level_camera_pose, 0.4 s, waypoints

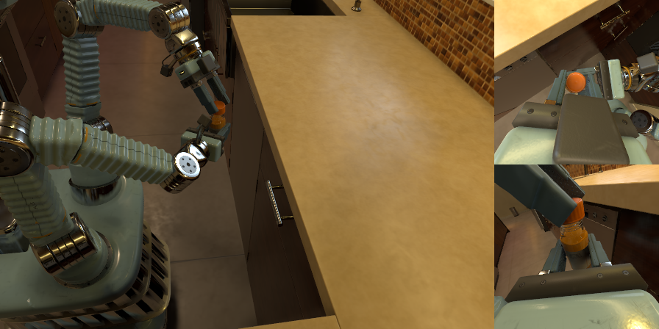R -36 594 779, 32 14 94, 95 0 -32, 42. L -36 522 775, 54 76 -36, -56 0 -83, 38. Camera 1441, 5 68 73, 100 -7 0
R491648445532514594595500468042 L491630444554576464444500417038

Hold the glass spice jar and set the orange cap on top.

R491648445532514594595500468033 L491633444554576464444500417000
